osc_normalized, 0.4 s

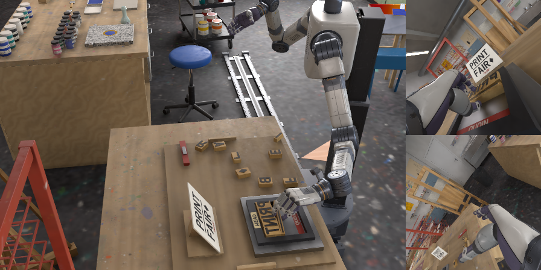R 436 -72 360, 10 98 -14, 93 -15 -35, 96, tips 15 -12 123, 21 106 124, 4 106 125, -13 107 122, -28 104 102. L 219 803 60, 53 36 -77, -72 -28 -63, 15, tips 15 -26 124, 15 -68 125, 6 -44 74, -10 -40 66, -22 -39 60. Base. Camera 292 1808 1092, 14 -80 -58, -99 -16 -2

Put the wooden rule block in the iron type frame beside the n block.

[0.000, 0.000, 0.000, 0.000, 0.000, 0.000, -1.00, 0.000, 0.000, 0.000, 0.000, 0.000, 0.000, 0.000, 0.000, 0.000, 0.000, 0.000, 0.000, 0.000, 0.000, 0.000, 0.048, 0.021, 0.000, 0.000, 0.000, 0.000, 0.70, 0.000, 0.000, 0.000, 0.000, 0.000, 0.000, 0.000, 0.000, 0.000, 0.000, 0.000, 0.000, 0.000, 0.000, 0.000, 0.000, 0.000, 0.000]
